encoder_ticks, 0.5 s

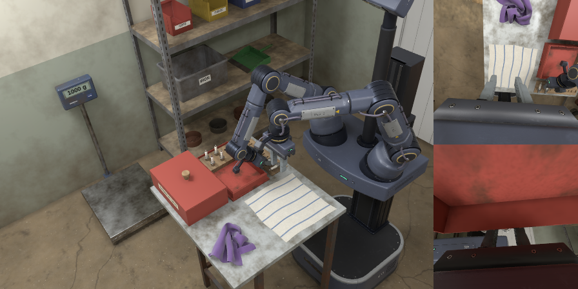R joints -6 54 -20 94 -7 77 0, 342 -238 24, -71 0 -71, 0 -100 0, 30. L joints -30 38 -2 62 -17 90 30, 514 38 309, 0 0 -100, 0 -100 0, 36. Torso joints 499. Base. Camera 1198 813 1301, -38 -66 -65, -82 57 -9
1974,2663,1822,3116,1970,2924,2054,30,1708,2484,2031,2752,1859,3070,2391,36,499,0,0,2048

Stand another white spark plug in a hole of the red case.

1974,2662,1823,3116,1970,2924,2053,0,1708,2484,2031,2752,1859,3070,2391,36,499,0,0,2048
